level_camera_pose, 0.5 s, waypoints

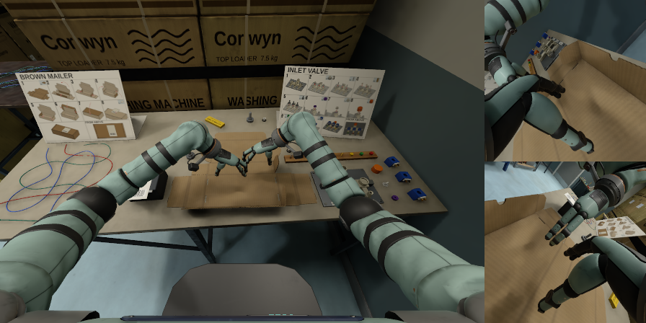R 57 509 411, -12 99 1, -99 -12 -2, 80, tips 13 -7 104, 18 85 106, 3 88 106. L -41 513 363, 0 100 1, -100 0 -2, 81, tips 13 9 103, 18 -89 104, 3 -89 106. Base. Head 0 49. Camera 1480, 0 77 63, 100 0 0
R514627353488599501401488498080t500500500i500500500m500500500 L490628341500600501400500498081t500500500i500500500m500500500 B500500500 E500500

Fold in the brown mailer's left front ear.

R507645342500600500400500498081t500497499i500504499m500502500 L470623326526597502404526496064t499490501i500512501m500511499
